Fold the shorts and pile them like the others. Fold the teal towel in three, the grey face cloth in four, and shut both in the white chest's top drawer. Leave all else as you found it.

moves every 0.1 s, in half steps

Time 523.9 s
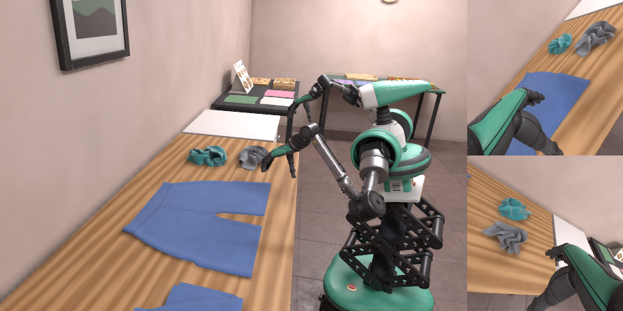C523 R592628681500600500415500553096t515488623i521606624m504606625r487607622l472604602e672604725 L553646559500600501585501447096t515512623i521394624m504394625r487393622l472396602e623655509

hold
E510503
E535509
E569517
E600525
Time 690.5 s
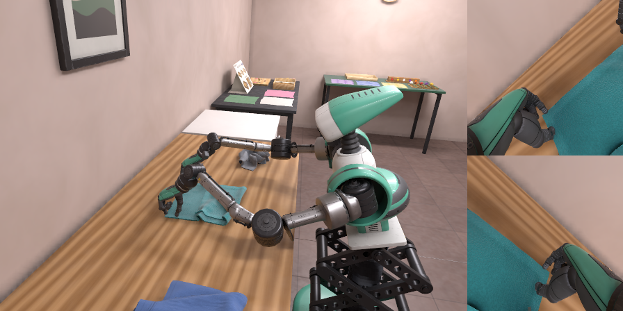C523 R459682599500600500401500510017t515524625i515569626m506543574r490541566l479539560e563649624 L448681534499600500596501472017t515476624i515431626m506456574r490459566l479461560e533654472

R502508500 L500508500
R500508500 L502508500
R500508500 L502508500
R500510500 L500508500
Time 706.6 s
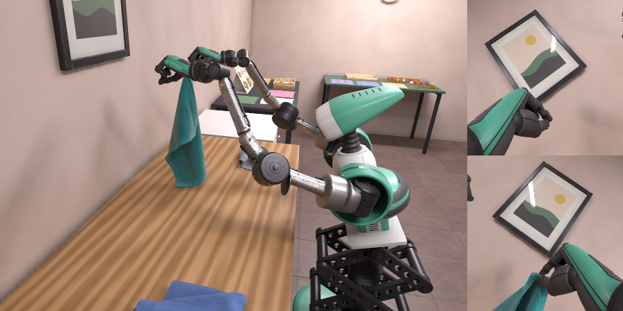C523 R459557600423564500436423500000t515538624i517550625m507545563r490543556l478541551e564608621 L445556538430565531559576473000t509458624i520453625m506457574r490459566l478460559e533609480

hold
hold
hold
hold
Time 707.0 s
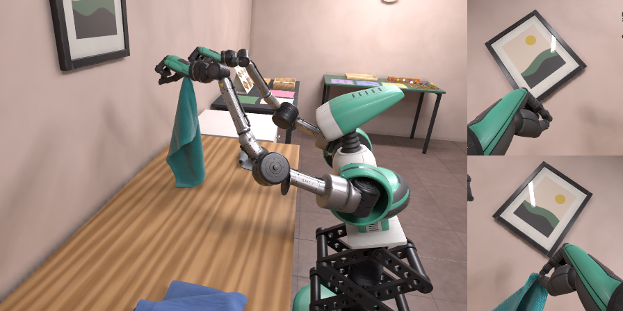C523 R459557600423564500436423500000t515538624i517550625m507545563r490543556l478541551e564608621 L445556538430565531559576473000t509458624i520453625m506457574r490459566l478460559e533609480

hold
hold
hold
hold
hold
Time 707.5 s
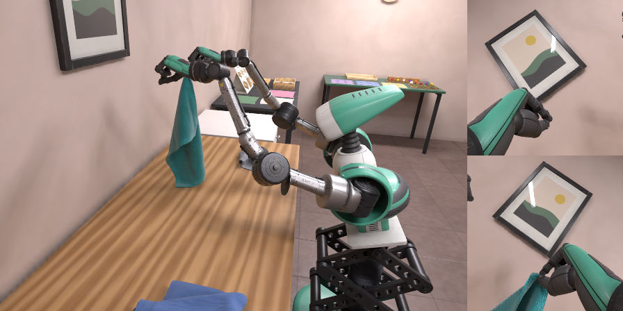C523 R459557600423564500436423500000t515538624i517550625m507545563r490543556l478541551e564608621 L445556538430565531559576473000t509458624i520453625m506457574r490459566l478460559e533609480

Lt503500501
hold
hold
hold
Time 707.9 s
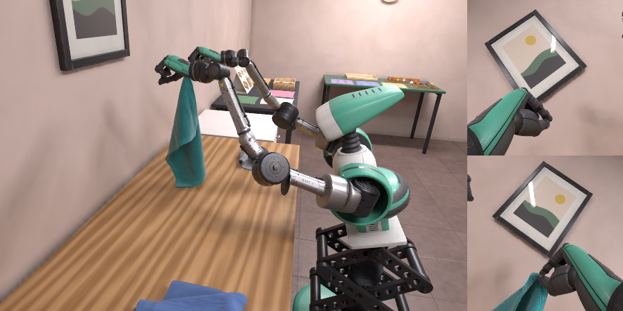C523 R459557600423564500436423500000t515538624i517550625m507545563r490543556l478541551e564608621 L445556538430565531559576473000t509458624i520452625m506457574r490459566l478460559e533609480

hold
hold
hold
Lt502500500
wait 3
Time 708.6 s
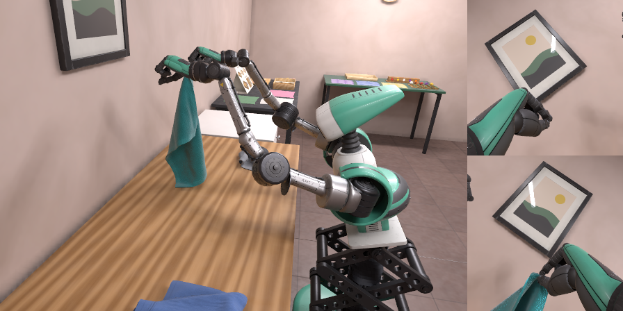C523 R459557600423564500436423500000t515538624i517550625m507545563r490543556l478541551e564608621 L445556538430565531559576473000t509458624i520452625m506457574r490459566l478460559e533609480

hold
hold
hold
Li501496501
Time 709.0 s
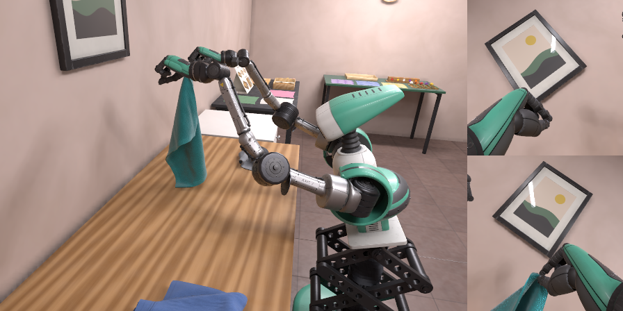C523 R459557600423564500436423500000t515538624i517550625m507545563r490543556l478541551e564608621 L445556538430565531559576473000t509458624i520452625m506457574r490459566l478460559e533609480

Lt501505501i500491502m500500503
Lt502521504i501474505m499500518
Lt501538503i504455503m498481540
Lt503542498i505456499m499450544
